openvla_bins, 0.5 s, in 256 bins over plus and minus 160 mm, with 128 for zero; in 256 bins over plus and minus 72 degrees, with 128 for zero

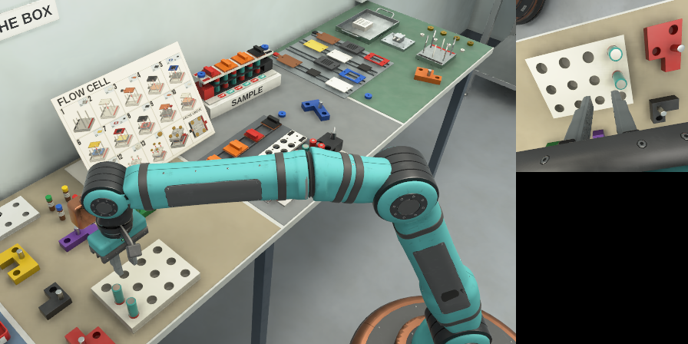R -282 196 1105, -3 73 68, -67 50 -56, 27. Camera 1030, 3 -73 -68

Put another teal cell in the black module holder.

119 141 129 128 128 128 62
